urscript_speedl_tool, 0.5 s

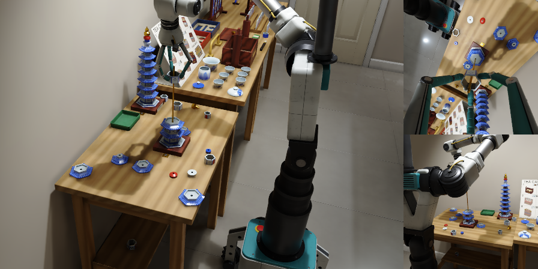R -61 662 1372, 7 97 23, -96 1 27, 41, tips 0 -27 199, 24 14 199, -23 13 199. Base. Camera 979, 3 55 83, 100 -6 0

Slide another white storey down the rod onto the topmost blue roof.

speedl(in_tool([0.049, 0.001, 0.212, 0.00, 0.00, 0.00]), a=5)
rq_move(217)
set_thumb([0.000, 0.000, 0.000])
set_index([0.000, 0.000, 0.000])
set_middle([0.000, 0.000, 0.000])
set_base([0.000, 0.000, 0.000])
